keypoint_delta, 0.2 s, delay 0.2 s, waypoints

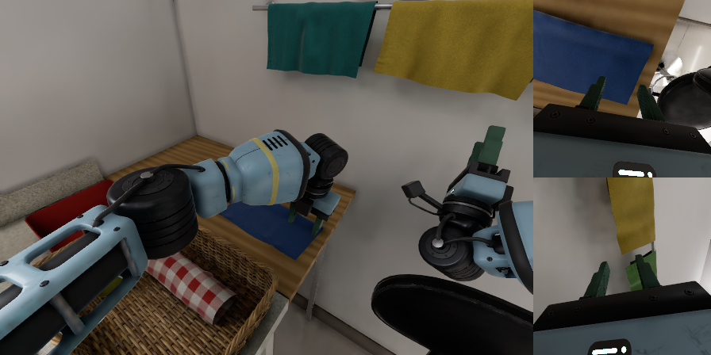R 385 186 374, 45 -61 65, -35 -79 -50, 45. L 92 438 420, -9 99 8, 80 12 -58, 54. Base. Head 10 35. Camera 1391, 0 57 82, 100 0 0

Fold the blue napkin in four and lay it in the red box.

R500500500 L504530496499500498501500502 B500500500 E500499
